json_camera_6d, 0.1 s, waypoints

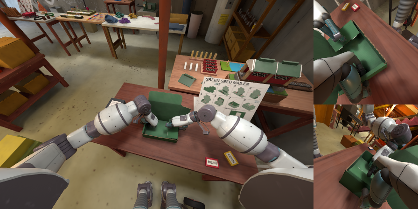R 126 166 729, -12 54 84, -99 -14 -5, 26, tips 24 26 133, 25 90 134, 9 54 91. L -77 154 790, -42 42 81, -88 -39 -26, 3, tips 25 -38 133, 28 -67 131, 8 -56 78. Base. Head 0 54. Camera 744, 0 -59 -81
{"right": {"position": [0.126, 0.166, 0.729], "rotation": [-0.093, 0.833, -0.545, -0.989, -0.140, -0.046], "gripper": 0.026, "thumb": [0.024, 0.026, 0.133], "index": [0.025, 0.090, 0.134], "middle": [0.009, 0.054, 0.091]}, "left": {"position": [-0.077, 0.154, 0.790], "rotation": [-0.208, 0.820, -0.533, -0.885, -0.390, -0.255], "gripper": 0.003, "thumb": [0.025, -0.038, 0.133], "index": [0.028, -0.067, 0.131], "middle": [0.008, -0.056, 0.078]}, "base": [0.000, 0.000, 0.000], "head": [0.000, 0.942]}

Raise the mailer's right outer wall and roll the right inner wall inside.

{"right": {"position": [0.127, 0.169, 0.735], "rotation": [-0.094, 0.832, -0.547, -0.995, -0.056, 0.086], "gripper": 0.021, "thumb": [0.024, 0.029, 0.133], "index": [0.024, 0.088, 0.134], "middle": [0.009, 0.054, 0.088]}, "left": {"position": [-0.076, 0.158, 0.794], "rotation": [-0.208, 0.818, -0.537, -0.881, -0.395, -0.261], "gripper": 0.000, "thumb": [0.027, -0.062, 0.122], "index": [0.031, -0.052, 0.124], "middle": [0.008, -0.055, 0.079]}, "base": [0.000, 0.000, -0.001], "head": [-0.009, 0.946]}
